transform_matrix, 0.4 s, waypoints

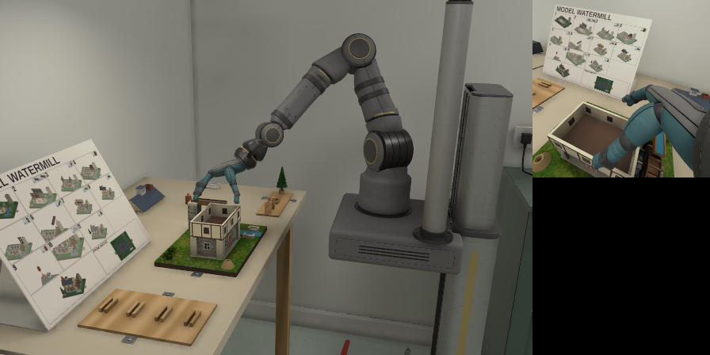R 462 180 129, -1 59 -81, 100 1 -1, 81, tips 13 -14 101, 17 91 103, 3 94 103. Base. Camera 29 1315 566, 25 -92 -30, -97 -26 1
matrix: -0.001 1.000 -0.010 0.462 0.808 0.006 0.590 0.180 0.590 -0.007 -0.808 0.129; gripper: 0.081; thumb: 0.013 -0.014 0.101; index: 0.017 0.091 0.103; middle: 0.003 0.094 0.103
base: 0.000 0.000 0.000

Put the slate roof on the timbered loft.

matrix: -0.001 1.000 -0.011 0.480 0.806 0.007 0.591 0.166 0.591 -0.008 -0.806 0.148; thumb: 0.013 -0.015 0.100; index: 0.018 0.094 0.102; middle: 0.004 0.094 0.103
